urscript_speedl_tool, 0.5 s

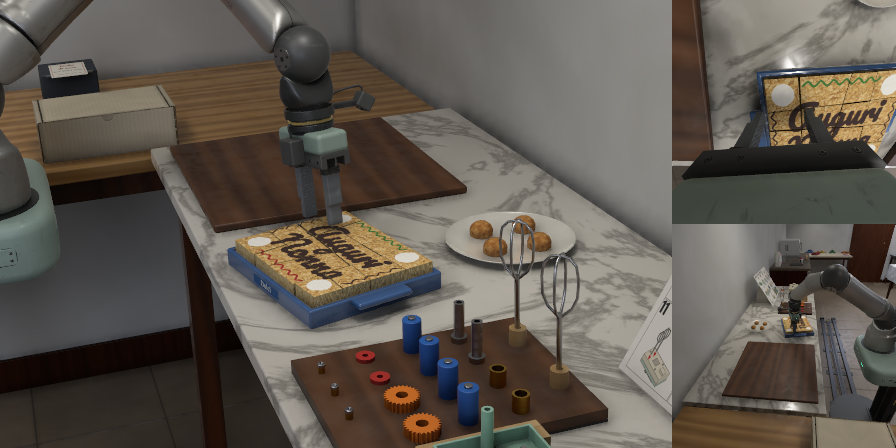R -47 584 1447, 7 99 -11, 54 -13 -83, 57. Base. Camera 1441, -2 38 92, 100 5 0

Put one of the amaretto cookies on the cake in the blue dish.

speedl(in_tool([0.091, 0.050, -0.035, 0.05, 0.01, -1.02]), a=5)
rq_move(122)
set_base([0.000, 0.000, 0.000])
